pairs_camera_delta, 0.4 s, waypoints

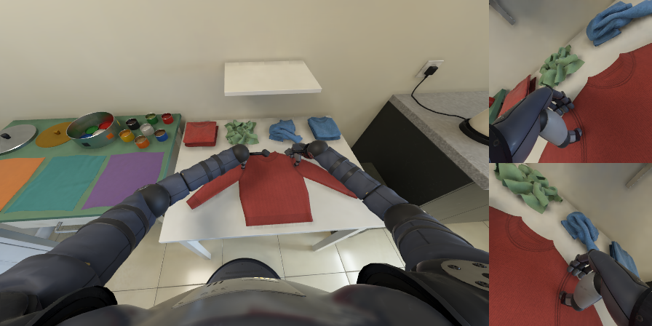R 249 -14 820, 0 60 80, -7 -80 60, 41, tips 15 19 124, 21 75 125, 4 75 125, -12 76 122, -27 78 109. L -10 0 810, 0 60 80, 7 80 -60, 42, tips 15 -19 124, 21 -75 125, 4 -76 125, -12 -76 122, -28 -78 109. Base. Camera 662, 0 -60 -80

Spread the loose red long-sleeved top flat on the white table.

R: position x=+0 y=+2 z=+1 rotation rx=-0.2 ry=+0.0 rz=+0.0 grip=-10 thumb thumb_x=+0 thumb_y=+5 thumb_z=+0 index index_x=+0 index_y=-5 index_z=+0 middle middle_x=+0 middle_y=-5 middle_z=+0 ring ring_x=+0 ring_y=-5 ring_z=+0 little little_x=+0 little_y=-4 little_z=+0 | L: position x=+0 y=+1 z=+2 rotation rx=-0.2 ry=+0.0 rz=+0.0 grip=-9 thumb thumb_x=+0 thumb_y=-4 thumb_z=+0 index index_x=+0 index_y=+5 index_z=+0 middle middle_x=+0 middle_y=+5 middle_z=+0 ring ring_x=+0 ring_y=+5 ring_z=+0 little little_x=+0 little_y=+4 little_z=+0 | base forward=+0 left=+0 turn_left=+0.0
